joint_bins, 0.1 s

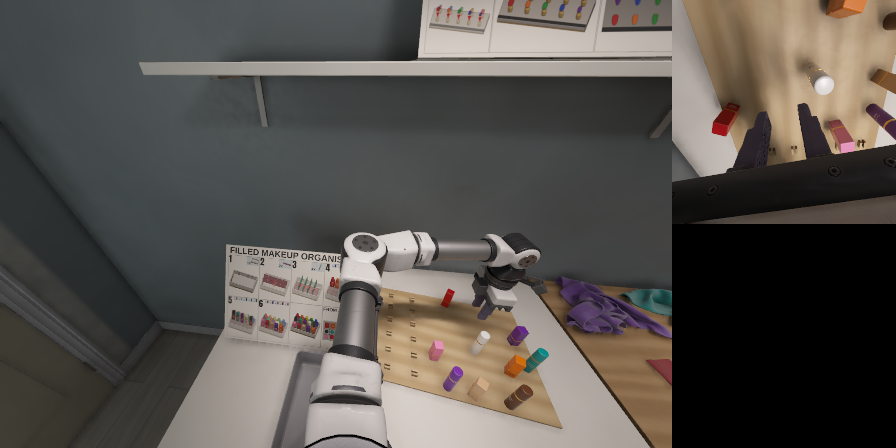R joints -4 91 93 86 89 88 9, 685 -361 145, 0 1 -100, -100 3 0, 30. Torso joints 682. Base. Camera 258 9 711, 82 8 -57, 10 -99 0

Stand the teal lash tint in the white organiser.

138 128 128 124 128 128 121 70 128 128 128 128
